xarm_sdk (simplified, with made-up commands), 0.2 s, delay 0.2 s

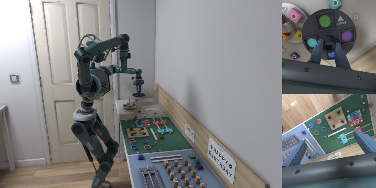R 332 -251 1313, 0 0 -100, 0 100 0, 110. L 365 486 957, 0 1 -100, 72 69 1, 27. Base. Camera 561 -1696 1551, -8 96 -27, 100 8 0
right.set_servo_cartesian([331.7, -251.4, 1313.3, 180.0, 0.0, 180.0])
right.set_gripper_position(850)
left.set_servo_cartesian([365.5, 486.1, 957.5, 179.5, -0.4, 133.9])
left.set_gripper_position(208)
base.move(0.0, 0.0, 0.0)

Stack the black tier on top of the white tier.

right.set_servo_cartesian([331.6, -251.5, 1313.3, 180.0, 0.0, 180.0])
left.set_servo_cartesian([314.4, 484.9, 987.5, 179.5, 0.0, 165.4])
left.set_gripper_position(2)
base.move(0.0, -0.2, 0.0)
